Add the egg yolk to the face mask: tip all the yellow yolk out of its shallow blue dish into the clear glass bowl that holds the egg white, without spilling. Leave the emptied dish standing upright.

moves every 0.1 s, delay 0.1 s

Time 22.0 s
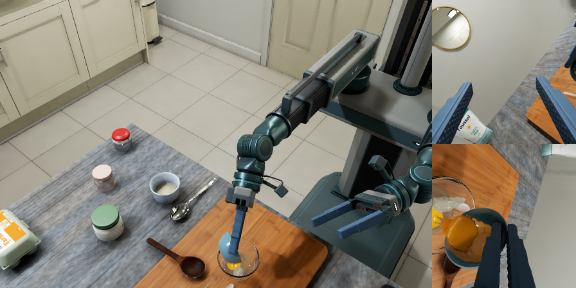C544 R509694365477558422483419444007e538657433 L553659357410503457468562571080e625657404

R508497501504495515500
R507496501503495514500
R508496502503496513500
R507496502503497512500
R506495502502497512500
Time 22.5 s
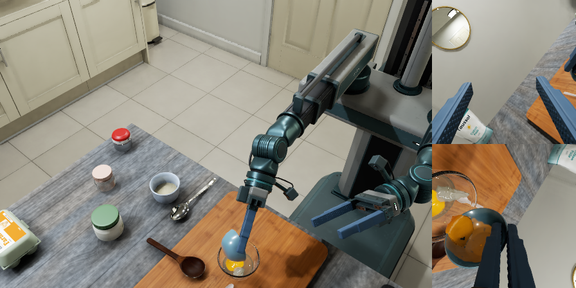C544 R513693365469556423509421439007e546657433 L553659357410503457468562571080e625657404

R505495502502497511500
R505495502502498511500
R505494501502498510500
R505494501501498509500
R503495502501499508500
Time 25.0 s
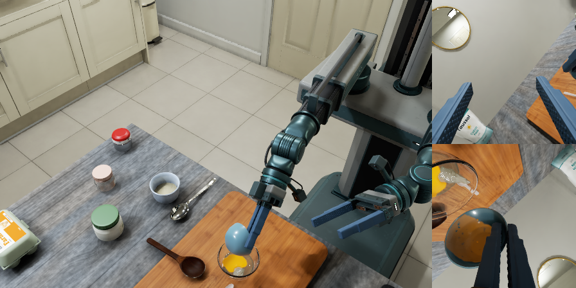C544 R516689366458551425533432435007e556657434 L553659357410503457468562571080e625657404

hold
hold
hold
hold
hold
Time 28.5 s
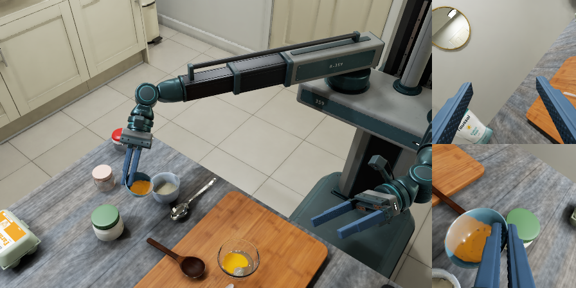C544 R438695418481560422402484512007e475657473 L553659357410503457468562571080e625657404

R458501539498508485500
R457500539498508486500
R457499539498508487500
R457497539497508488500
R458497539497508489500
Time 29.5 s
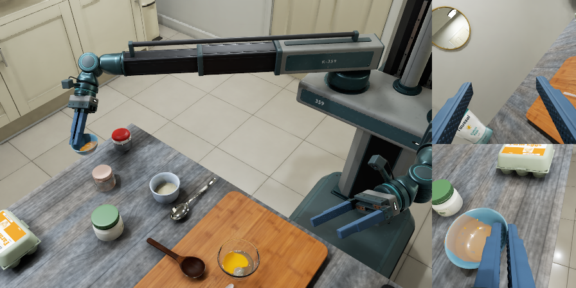C544 R393695457484560422410524537007e429657506 L553659357410503457468562571080e625657404

R486498513500503501500
R494498507
R499498503
hold
hold
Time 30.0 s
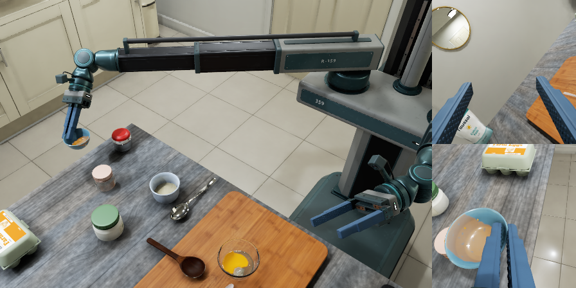C544 R387695461480560423411523540007e425657511 L553659357410503457468562571080e625657404

hold
hold
hold
R501500500 L502501500
R501505500e499508501 L502506500e500508501
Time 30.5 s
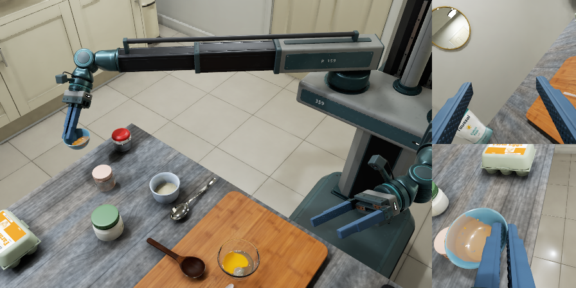C544 R387695461480560423411523540007e425657511 L553659357410503457468562571080e625657404

R501513501e499516501 L502514501e500516501
R502520501e499521500 L502521501e500521501
R502526500e499523498 L501527500e499523501
R501527500e498523497 L501528500e499523500
R501525500499500500500e498523499 L501526500e500523501
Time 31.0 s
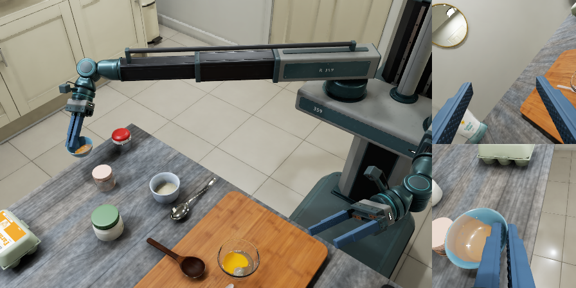C544 R387707461480561423412523541007e424668510 L553671357410504457469562572080e625668404

R501523501e499523500 L502524501e500523501
R502524500e499523500 L502524500e500523501
R501523500e499523500 L502524500e500523501
R501523500e499523500 L501523500e500523501
R501520501e500523502 L501520500e500523501
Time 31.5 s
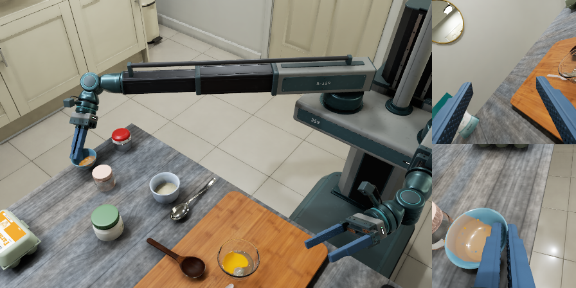C544 R387718461481561423412523541007e424678510 L553682357410505457469562572080e625678404

R502514501e500519503 L502514500e500519501
L502506500
hold
hold
hold
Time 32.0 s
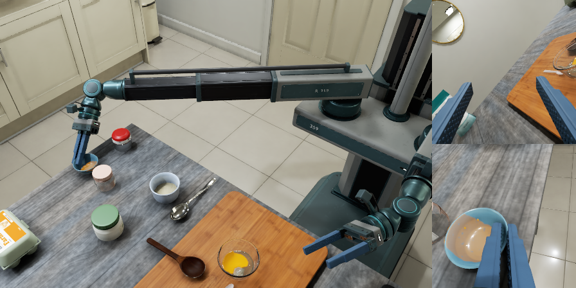C544 R387723461480560422412524540007e424685511 L553687357410503457468562571080e625685404

hold
R501498500500500500500
hold
hold
hold
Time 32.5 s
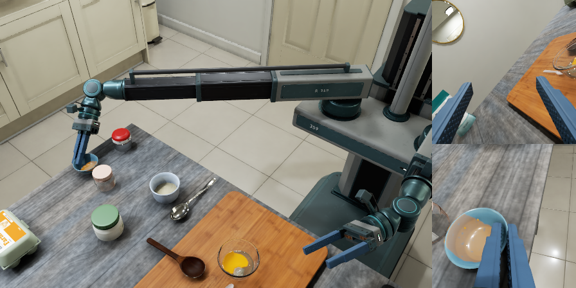C544 R387723461480559422412524540007e424685511 L553687357410503457468562571080e625685404

hold
hold
hold
hold
R501498500500500500530
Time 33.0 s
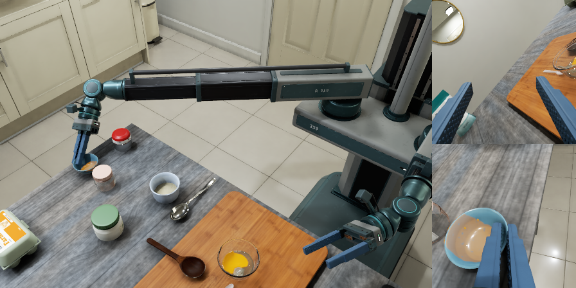C544 R387723461480559422412524540007e424685511 L553687357410503457468562571080e625685404

hold
hold
hold
hold
hold
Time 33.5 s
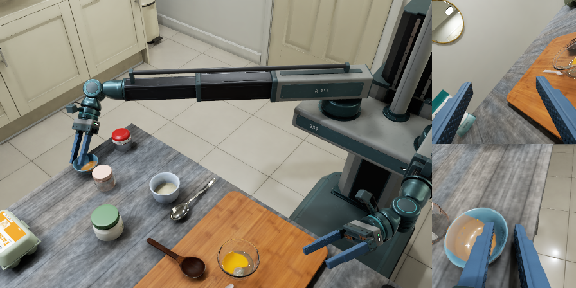C544 R387723461480560422412524540037e424685511 L553687357410503457468562571080e625685404

R501496500499500501500
R502490501496500502500
R502482502491500502500
R502471505486500503500
R503463509483499505500
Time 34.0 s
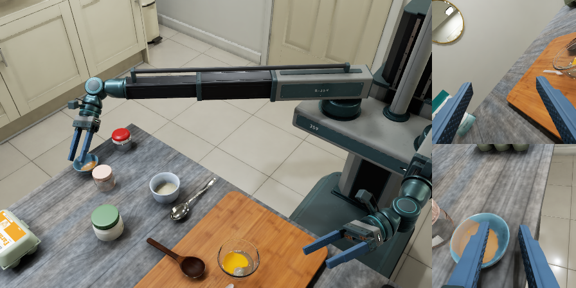C544 R388718462479552417411525538037e425685513 L553687357410503457468562571080e625685404

R505459514481500505500
R506458517481500505500
R506462517483500504500
R505470516487500503500
R503481510493500502500
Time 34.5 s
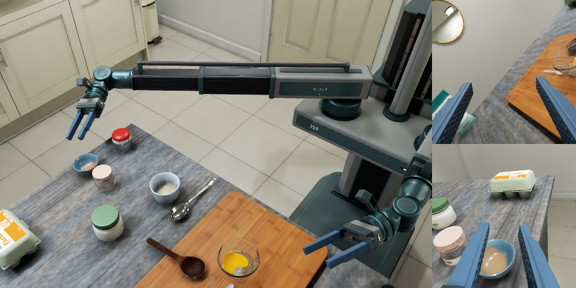C544 R389700469476523406409529530037e429685526 L553687357410503457468563571080e625685404

R502491504497500501500
hold
hold
hold
hold
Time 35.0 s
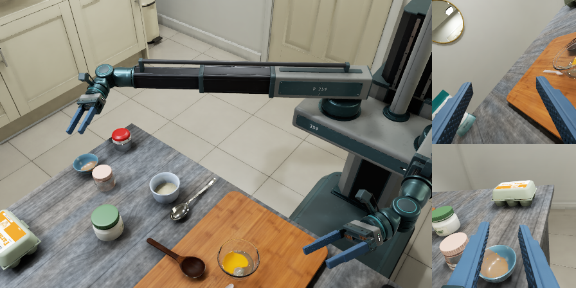C544 R390697471476519405409529529037e430685529 L553687357410503457468562571080e625685404

hold
R502497499
hold
hold
hold
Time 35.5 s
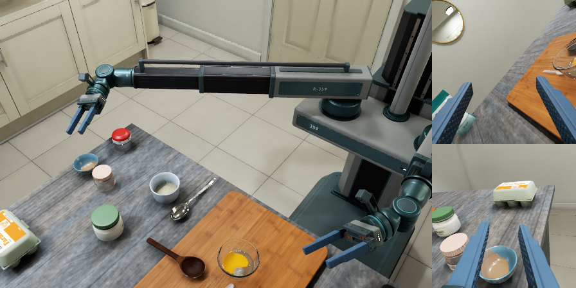C544 R390697471476518405409529529037e430685529 L553687357410503457468562571080e625685404

hold
hold
hold
hold
hold
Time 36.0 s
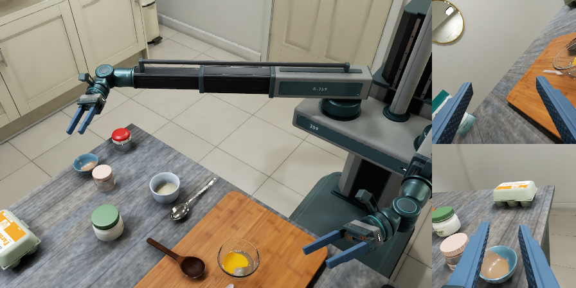C544 R390697471476518405409529529037e430685529 L553687357410503457468562571080e625685404

hold
hold
hold
R501498500
hold
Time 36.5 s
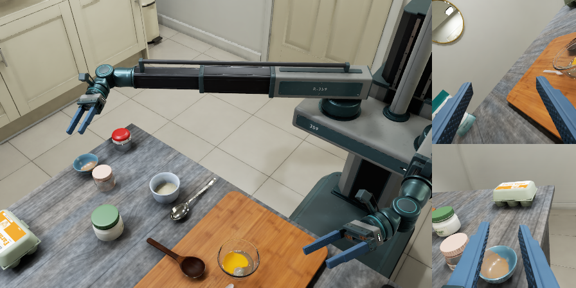C544 R390697471476519405409529529037e430685529 L553687357410503457468562571080e625685404

hold
hold
hold
hold
hold
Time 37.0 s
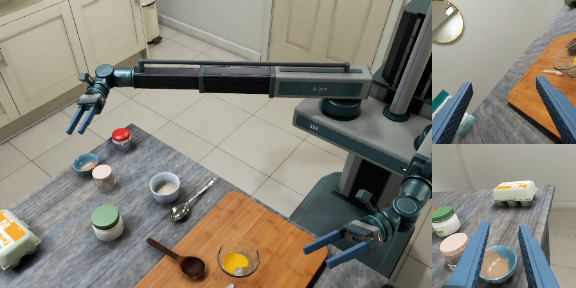C544 R390697471476519405409529529037e430685529 L553687357410503457468562571080e625685404

done
